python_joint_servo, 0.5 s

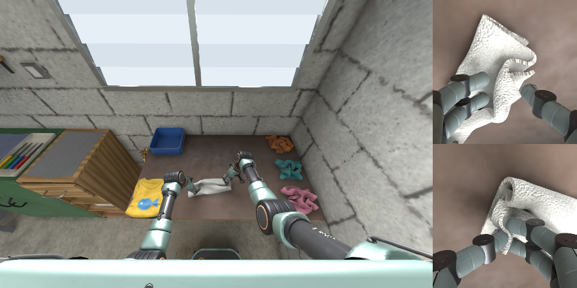R joints 27 -10 46 7 -74 -119, 526 -72 38, -3 28 -96, -52 82 25, 0, tips 0 -5 141, 12 9 145, -12 9 145. L joints 2 -7 81 7 -67 -143, 486 131 47, 27 -24 -93, 76 65 5, 32, tips 0 26 145, 12 -24 147, -12 -24 147. Torso joints 940. Base. Head 0 50. Camera 131 0 857, 64 0 -77, 0 -100 0
right.servo_j([0.470, -0.181, 0.805, 0.125, -1.291, -2.072])
right.gripper.move(0.000)
right.move_thumb(0.000, -0.005, 0.141)
right.move_index(0.012, 0.009, 0.145)
right.move_middle(-0.012, 0.009, 0.145)
left.servo_j([0.033, -0.128, 1.420, 0.126, -1.178, -2.491])
left.gripper.move(0.032)
left.move_thumb(0.000, 0.026, 0.145)
left.move_index(0.012, -0.024, 0.147)
left.move_middle(-0.012, -0.024, 0.147)
torso.move(0.940)
base.move(0.000, 0.000, 0.000)
head.move(0.001, 0.874)

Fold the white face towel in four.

right.move_thumb(0.000, 0.016, 0.128)
right.move_index(0.012, -0.011, 0.135)
right.move_middle(-0.012, -0.011, 0.134)
left.servo_j([0.144, -0.134, 1.422, 0.033, -1.434, -2.196])
left.gripper.move(0.040)
left.move_thumb(0.000, 0.029, 0.145)
left.move_index(0.012, -0.028, 0.147)
left.move_middle(-0.012, -0.028, 0.147)
head.move(0.001, 0.872)
